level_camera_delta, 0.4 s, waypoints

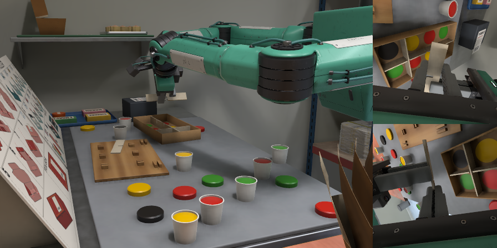R -44 183 1152, 14 71 -69, -13 70 70, 2. L -79 183 1130, -14 71 69, -17 -71 69, 25. Base. Camera 332, 0 23 97, 100 0 0

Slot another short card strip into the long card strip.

R500500500500500500498 L501500501500500501513 B500500500
